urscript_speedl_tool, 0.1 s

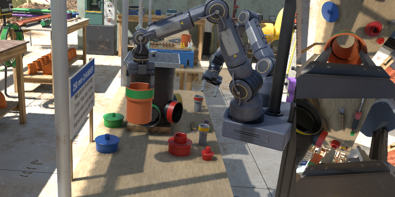R 377 567 1964, -24 70 -67, 93 37 5, 70. L -18 419 1451, 1 100 0, 97 0 23, 91. Base. Camera 1420, 1 30 95, 100 -4 0

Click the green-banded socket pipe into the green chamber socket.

speedl(in_tool([0.000, 0.000, 0.000, 0.00, 0.00, 0.00]), a=5) # right
rq_move(94) # right
speedl(in_tool([0.013, 0.010, 0.028, -0.15, 0.10, -0.09]), a=5) # left
rq_move(39) # left
set_base([0.000, 0.000, 0.00])
